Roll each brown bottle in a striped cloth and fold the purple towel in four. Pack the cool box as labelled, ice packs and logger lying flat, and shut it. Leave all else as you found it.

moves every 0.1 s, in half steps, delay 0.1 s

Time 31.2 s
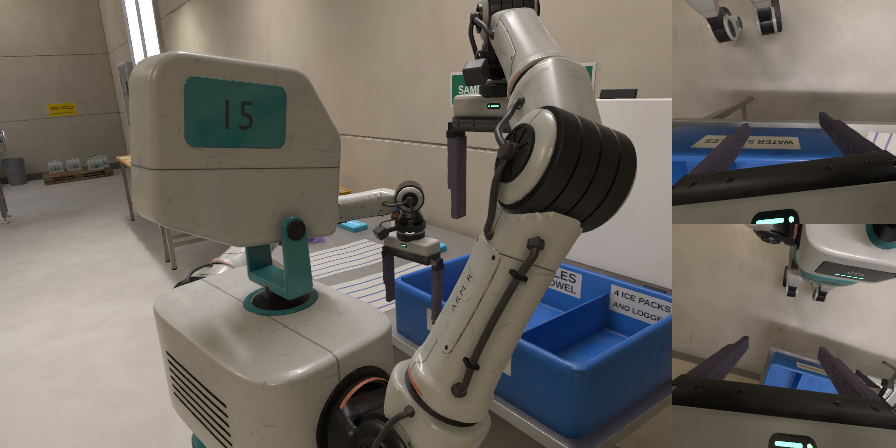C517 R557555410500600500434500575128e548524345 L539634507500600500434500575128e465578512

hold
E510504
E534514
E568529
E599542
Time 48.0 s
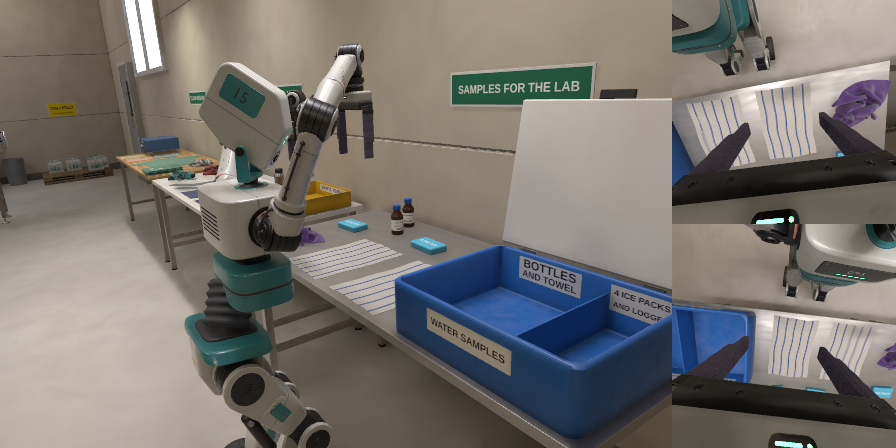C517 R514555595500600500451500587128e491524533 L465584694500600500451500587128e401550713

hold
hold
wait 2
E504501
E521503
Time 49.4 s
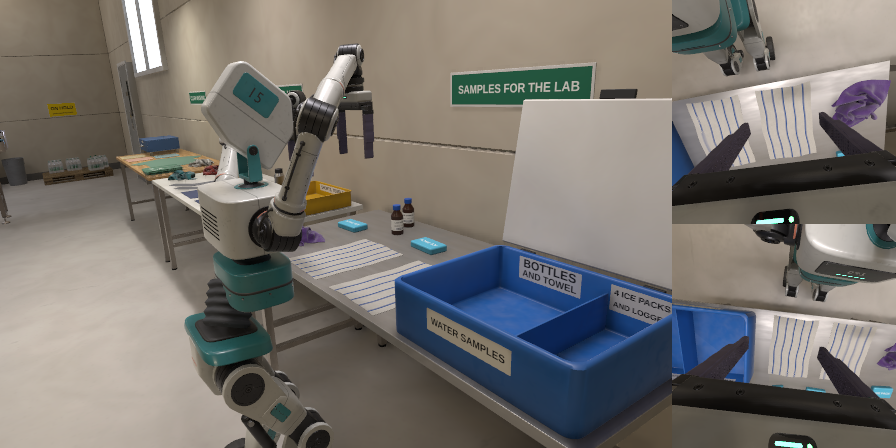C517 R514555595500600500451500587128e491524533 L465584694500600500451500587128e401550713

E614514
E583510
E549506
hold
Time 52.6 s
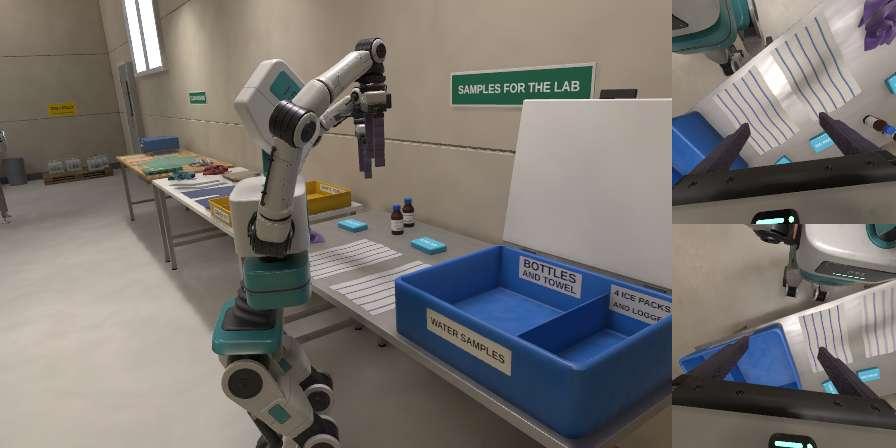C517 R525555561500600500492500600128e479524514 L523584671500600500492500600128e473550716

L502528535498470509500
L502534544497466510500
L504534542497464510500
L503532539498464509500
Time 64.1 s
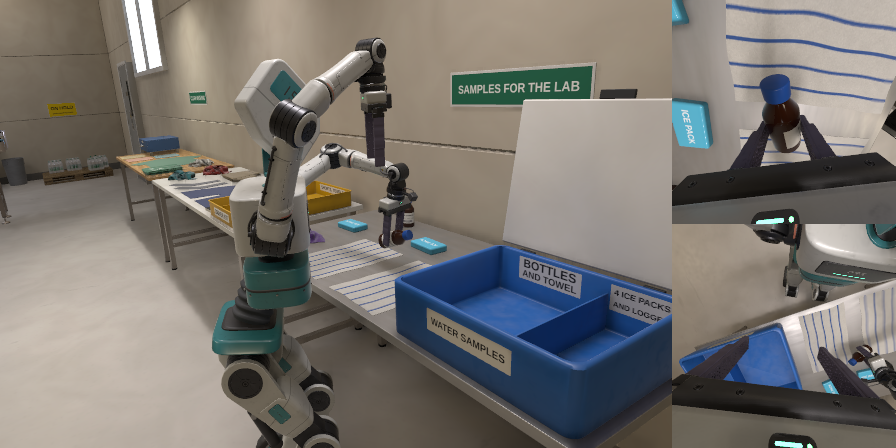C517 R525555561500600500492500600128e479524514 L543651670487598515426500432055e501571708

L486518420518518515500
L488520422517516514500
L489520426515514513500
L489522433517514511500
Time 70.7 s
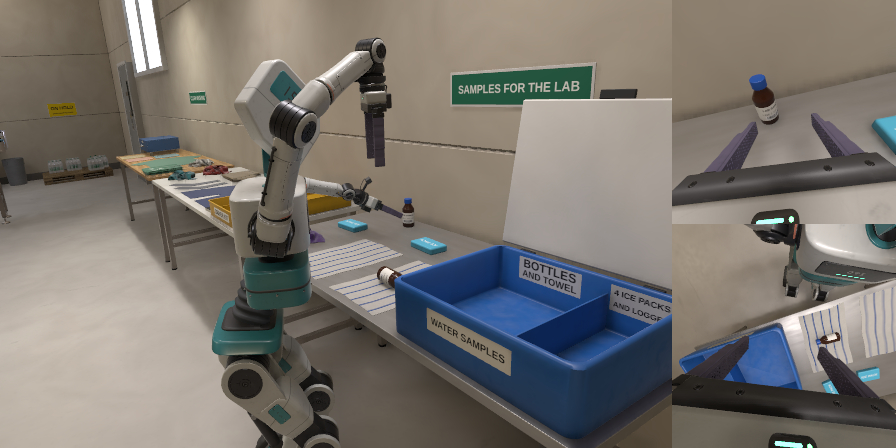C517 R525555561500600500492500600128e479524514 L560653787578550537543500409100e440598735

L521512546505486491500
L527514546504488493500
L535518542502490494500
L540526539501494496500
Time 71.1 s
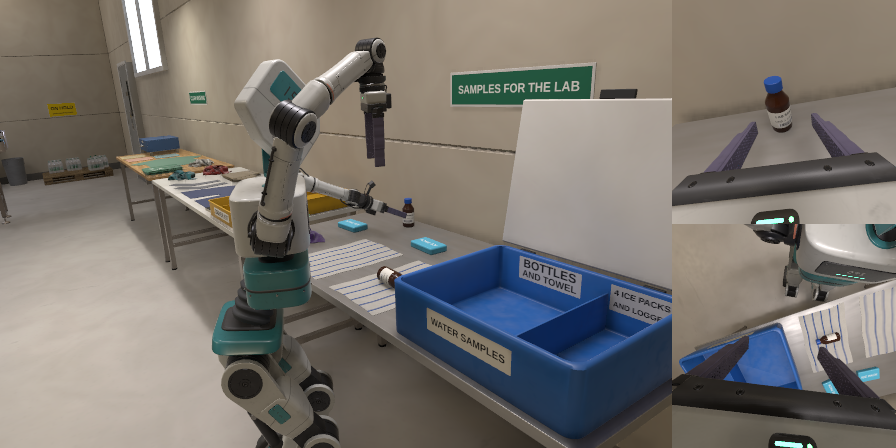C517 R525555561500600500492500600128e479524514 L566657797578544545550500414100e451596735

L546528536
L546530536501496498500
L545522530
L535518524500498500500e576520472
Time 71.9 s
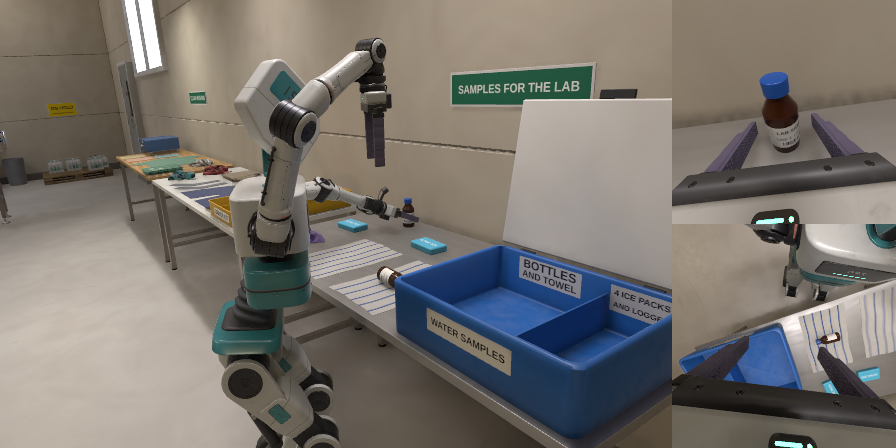C517 R525555561500600500492500600128e479524514 L580665808577542547552500415100e478607727

hold
hold
L500500500500500500492
hold
hold
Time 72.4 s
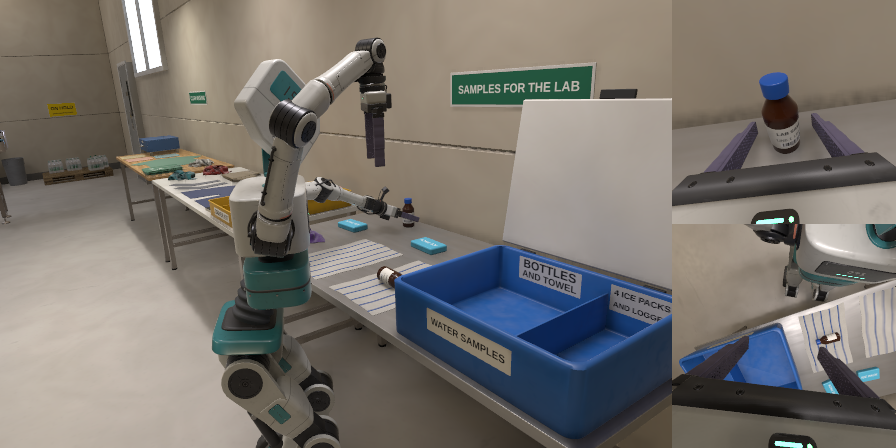C517 R525555561500600500492500600128e479524514 L580665808577542548553500415100e479607727

L500500500500500500492
hold
L500500500500500500492
hold
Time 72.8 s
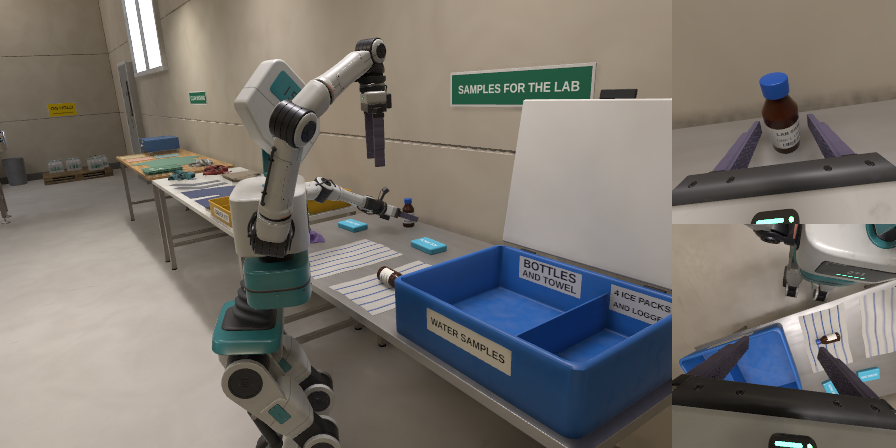C517 R525555561500600500492500600128e479524514 L580665808577542548553500415078e479607727

L500500500500500500492
hold
L500500500500500500492
hold
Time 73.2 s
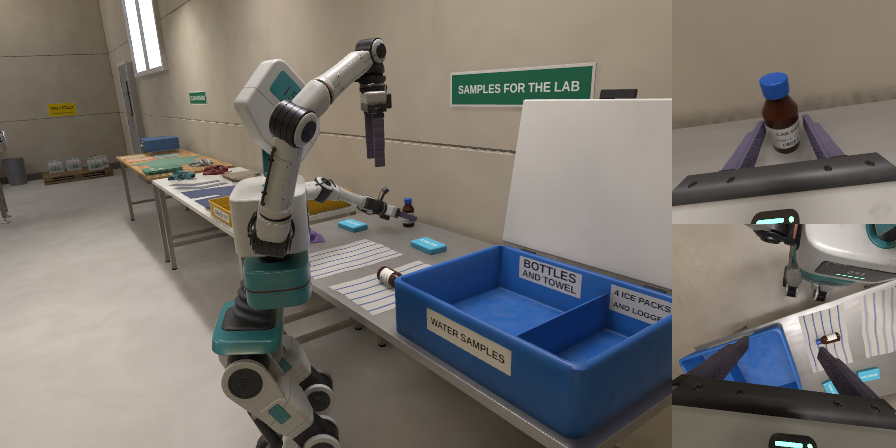C517 R525555561500600500492500600128e479524514 L580665808577542548553500415062e479607727

L500500500500500500492
hold
L500500500500500500492
hold
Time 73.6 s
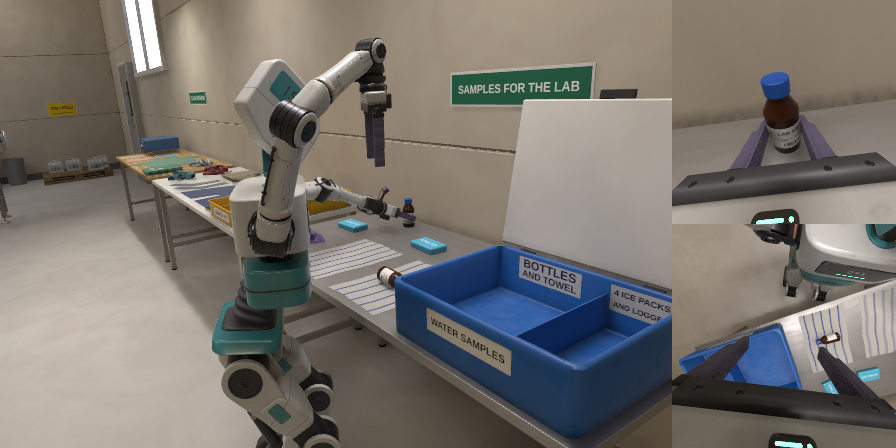C517 R525555561500600500492500600128e479524514 L580665808577542548553500415055e479607727

L500500500500500500492
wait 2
L486492491
L470484483
L452470473
L444458461500502500500
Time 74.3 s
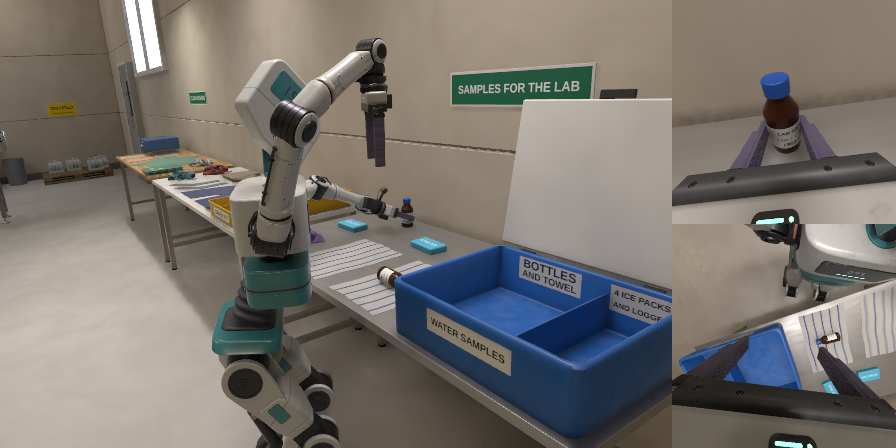C517 R525555561500600500492500600128e479524514 L577664806576543548553500415055e472604730

L444452458499506502500e399470520
L448460456497508503500
L458472460496510505500
L470480464495512506500
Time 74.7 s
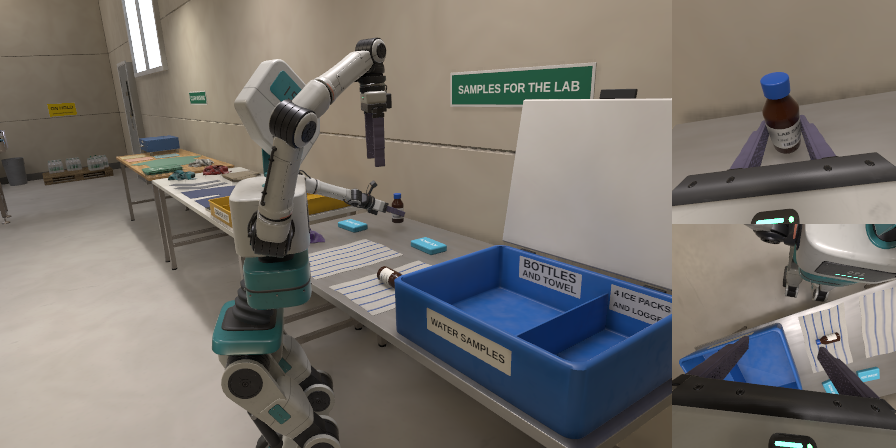C517 R525555561500600500492500600128e479524514 L565656798577545546551500414055e450598735

L473486464494514510500
L477488459494518513500
L481488455494522516500
L482492453493526518500
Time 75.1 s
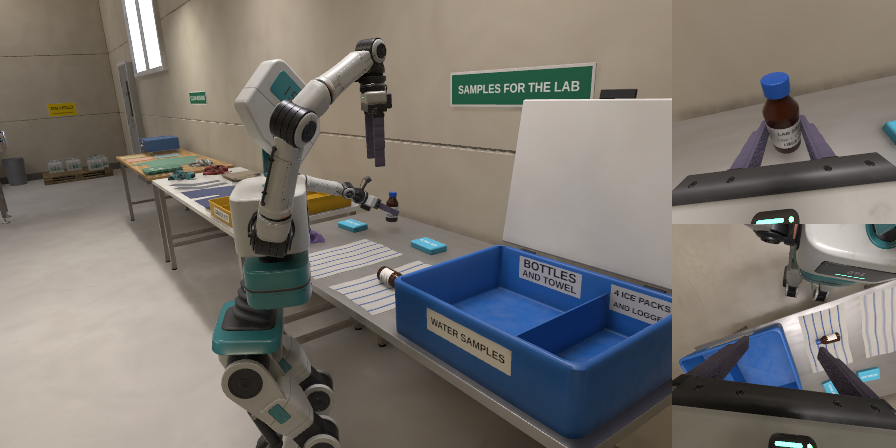C517 R525555561500600500492500600128e479524514 L559652789577552535542500409055e441595735

L483492452493528518500
L482492453495526519500
L480492452496526520500
L480490452496528520500
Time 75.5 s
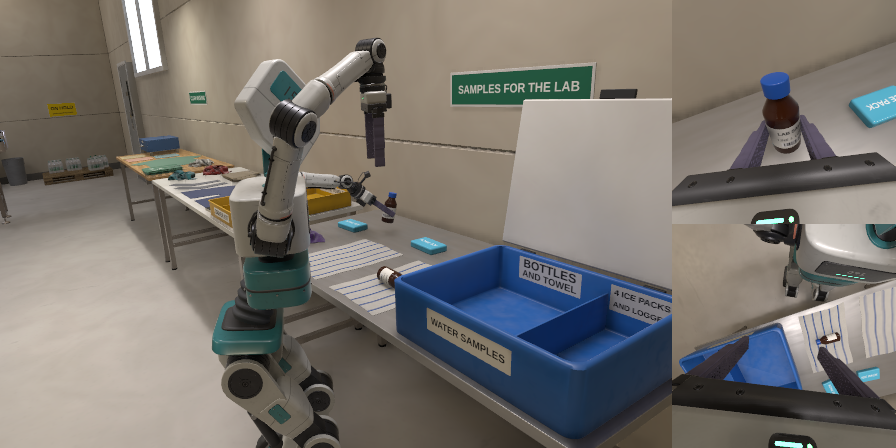C517 R525555561500600500492500600128e479524514 L554651779574565518523500403055e437594735

L479492454498526521500
L479492456498526521500
L479492454500526521500
L478492455500526521500
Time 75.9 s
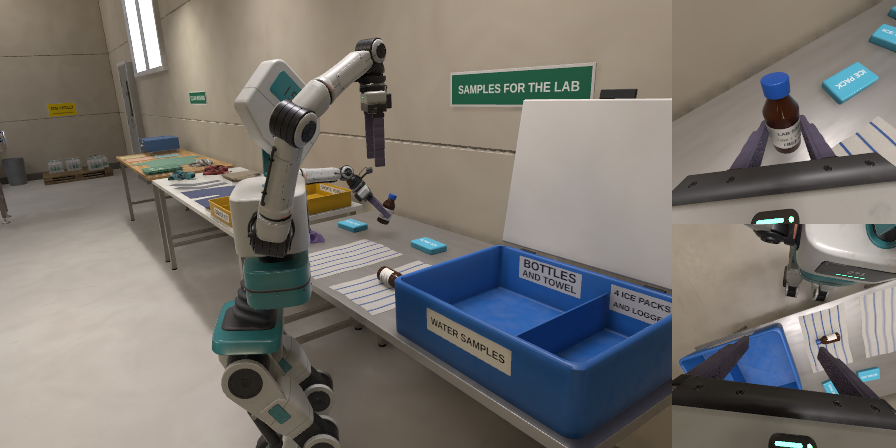C517 R525555561500600500492500600128e479524514 L550649769564576502503500400055e438594735

L476492457500526521500
L476492457503526521500
L476492457503526521500
L474492457505526522500
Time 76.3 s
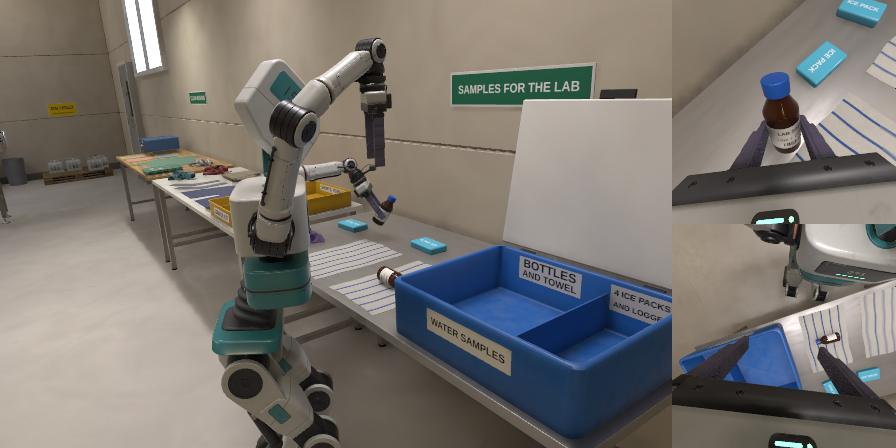C517 R525555561500600500492500600128e479524514 L544648759550586491483500402055e441594735

L472494458506526521500
L468500457508526522500
L462502458508524522500
L458506460509522521500
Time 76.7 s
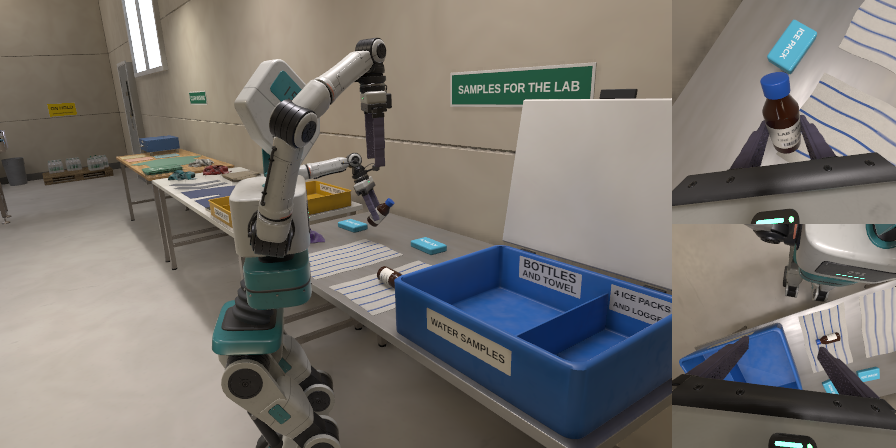C517 R525555561500600500492500600128e479524514 L538647750533594487463500407055e445594735

L453512460510522522500
L450516460512522523500
L448516459512522523500
L447516460513522522500
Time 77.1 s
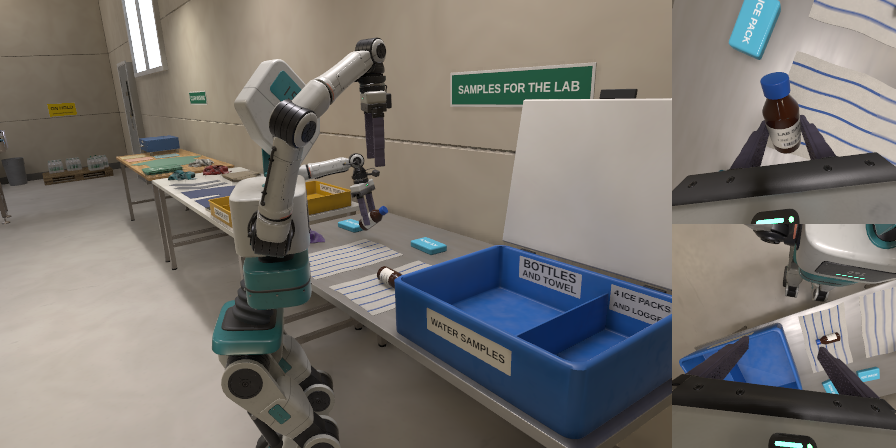C517 R525555561500600500492500600128e479524514 L528650741515599492448501415055e444594735

L447516460514522520500
L447516460516522521500
L447518460516522521500
L449518462517522520500
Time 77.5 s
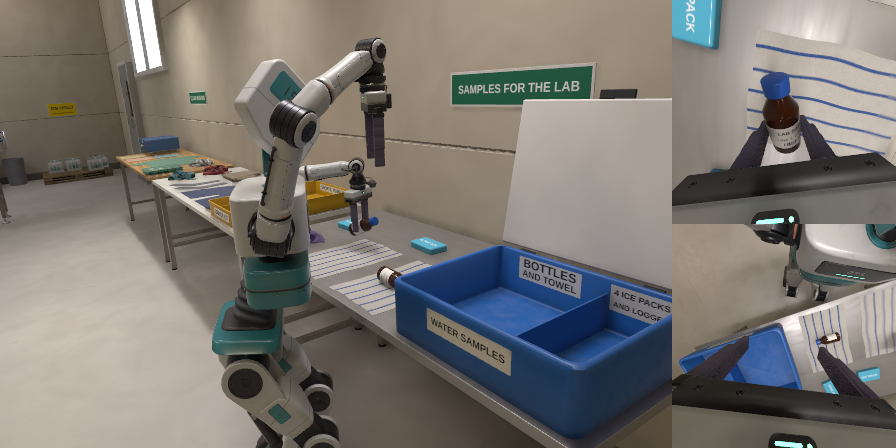C517 R525555561500600500492500600128e479524514 L516654732498600503434501425055e443594735

L447516463517520520500
L449514465517520517500
L452516464518520515500
L453518466518518515500
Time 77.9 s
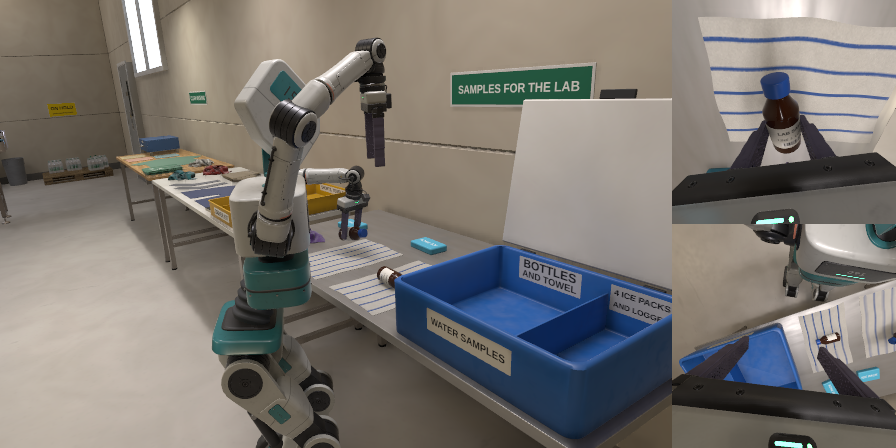C517 R525555561500600500492500600128e479524514 L505658724486597518423501436055e443594735

L459520468515516513500
L465522473512514510500
L470526477509510508500
L474530481506506505500
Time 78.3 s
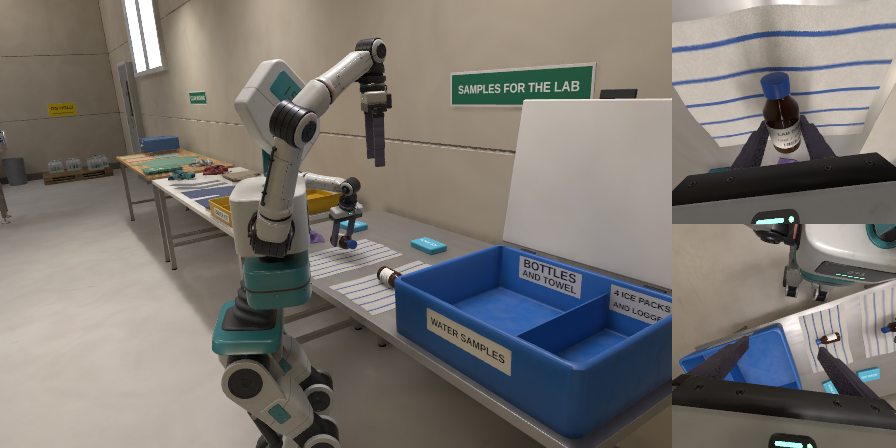C517 R525555561500600500492500600128e479524514 L496663718480592533415501447055e445595735

L480532486503504503500
L486526491502502501500
L490520494
L495512496
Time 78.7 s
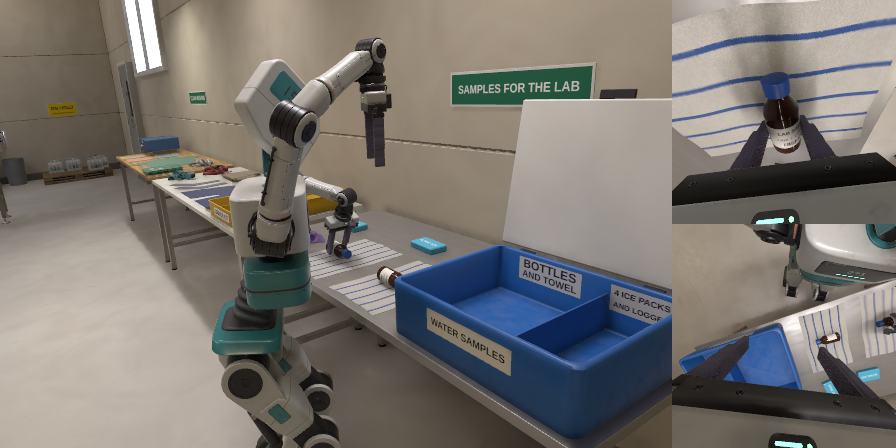C517 R525555561500600500492500600128e479524514 L491670715479591537413500450055e446596735

L498506499
hold
hold
L500504500500500500517
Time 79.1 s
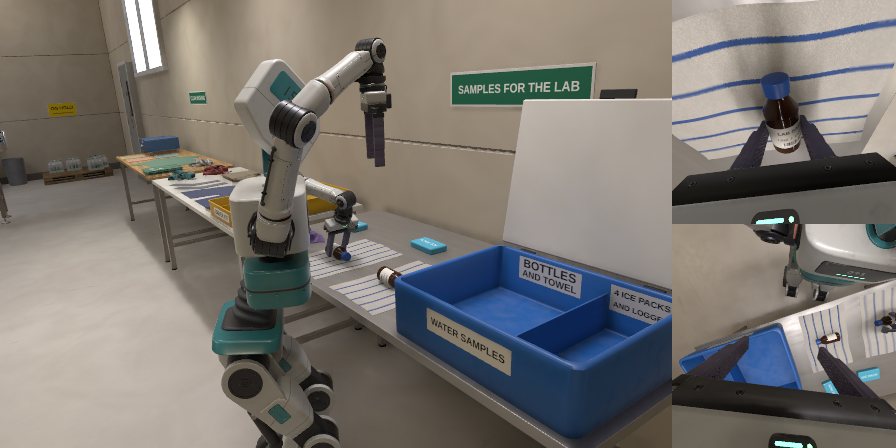C517 R525555561500600500492500600128e479524514 L490671714479591537413500450055e447596735

hold
hold
hold
hold
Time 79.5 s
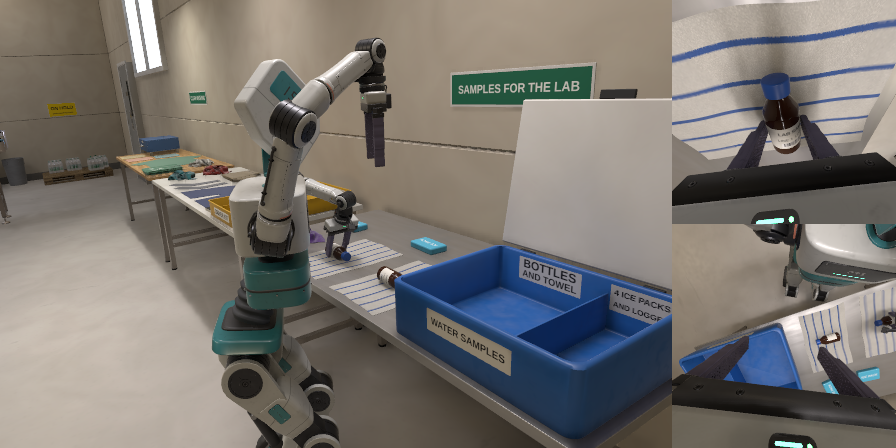C517 R525555561500600500492500600128e479524514 L490672714479591537413501450071e447596735

hold
hold
hold
L500496500
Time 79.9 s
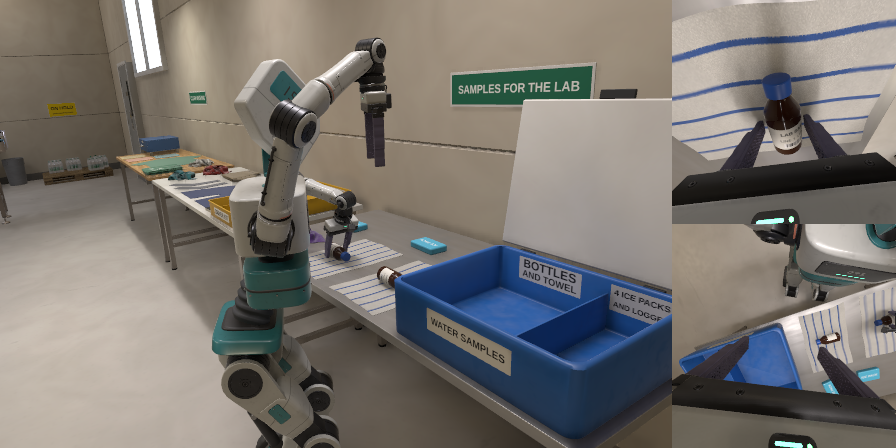C517 R525555561500600500492500600128e479524514 L490672714479591537413500450072e447596735

L501484498496500499500
L503468497493500496500
L503454497491500495500
L503444500488500492500
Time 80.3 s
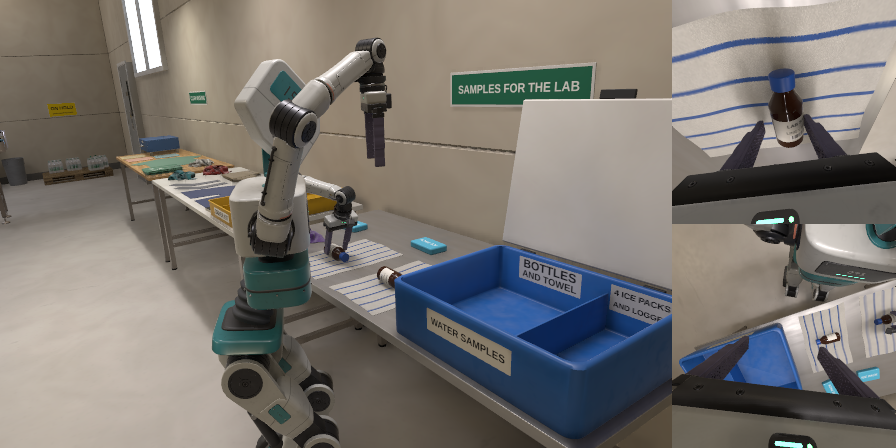C517 R525555561500600500492500600128e479524514 L491667714481592534413500450072e444595735

L502440504482498490500
L500440506481498489500
L499442510479498488500
L501446511479496488500
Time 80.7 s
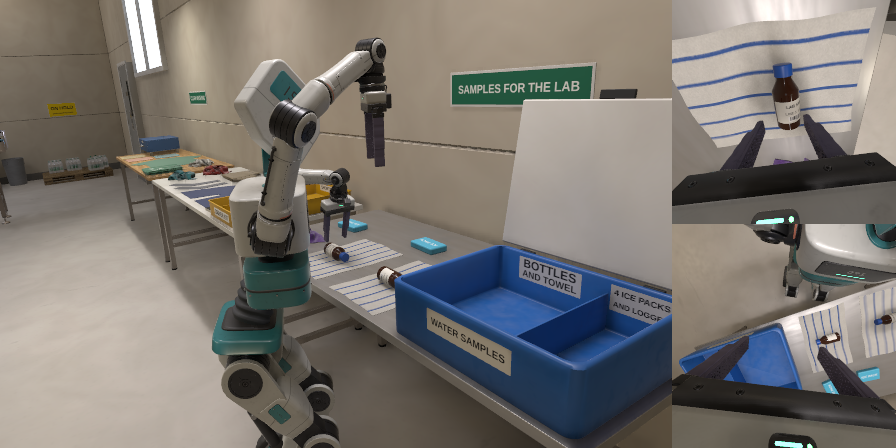C517 R525555561500600500492500600128e479524514 L491654715488597521414500449072e434592734

L501454511482496490500
L501466508488498492500
L500480506493500496500
L500490503496500499500
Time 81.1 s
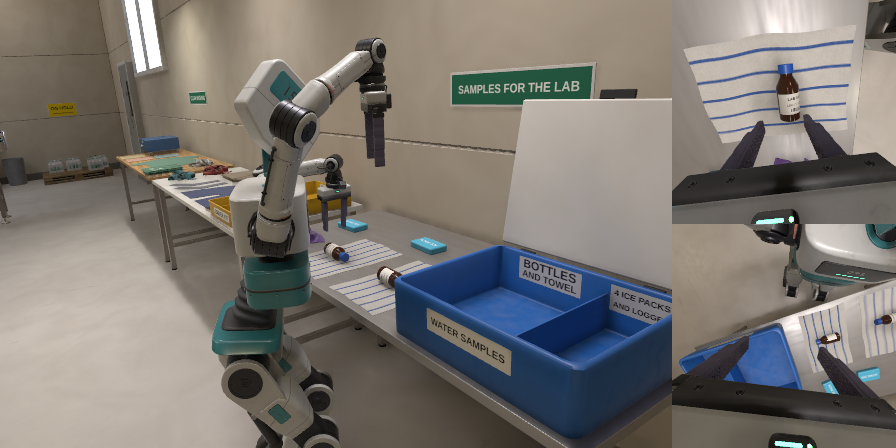C517 R525555561500600500492500600128e479524514 L491645717495599509415500448072e424591732

L499498502498498499500
L500500500
L500500500500500500500
hold
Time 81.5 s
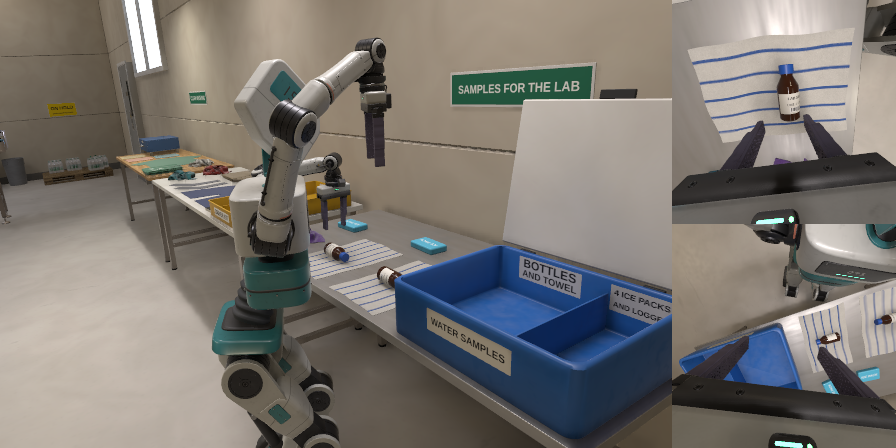C517 R525555561500600500492500600128e479524514 L491644717496600507415500447072e423591732

hold
B499500498
B498500490
B495500475
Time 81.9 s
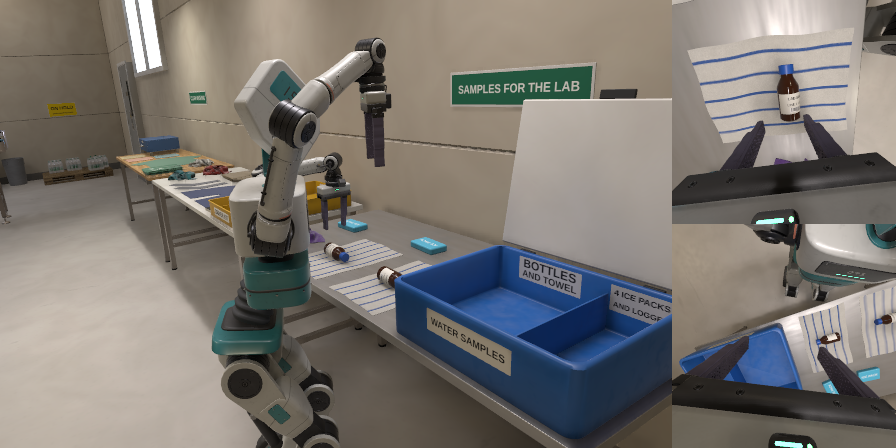C517 R525555561500600500492500600128e478524514 L492644717496600507415500448072e423591732

L501500498 B491500459
B487501446
R497500498 B485501437
L500500500 B485501432
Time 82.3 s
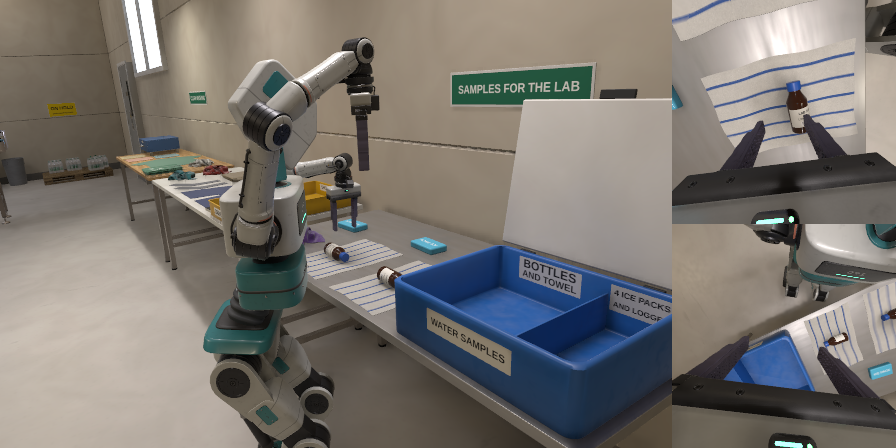C517 R515555549500600500506500600128e465524510 L503644708497600508409500460072e435591733

L501500498 B485501430
R501500498 B485501432
L500500500 B486501438
B488501447
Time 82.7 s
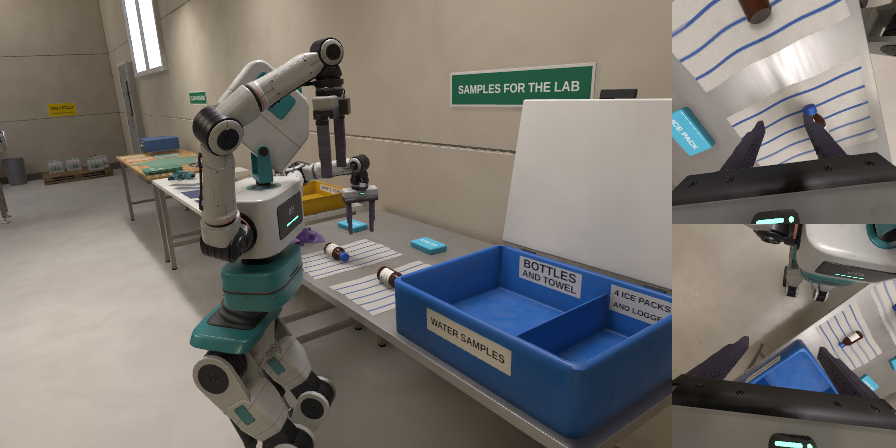C517 R496555534500600500527500596128e440524506 L518644692498600509402500479072e457591730

B491500460
L499500502 B494500474
R502500501 L499500502
R503500503 L500500502 B490500499
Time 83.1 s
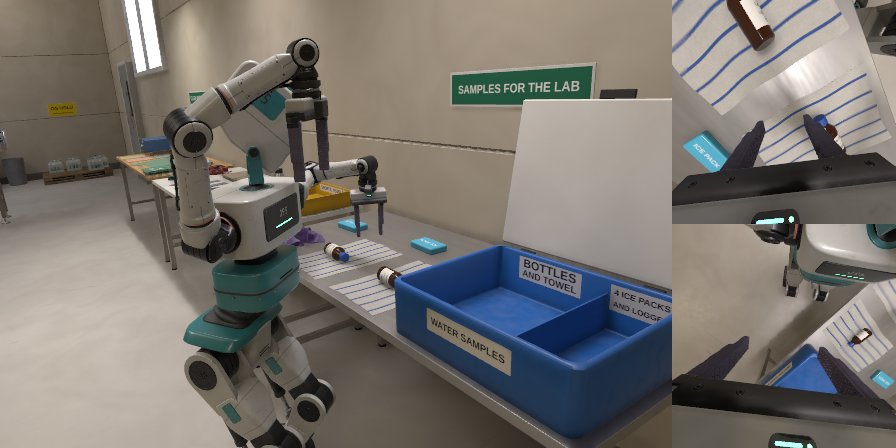C517 R486555528500600500537500593128e424524507 L525644683499600509400500490072e470591727

R503500503 B476500501
B463500500
B459500500
B465500500
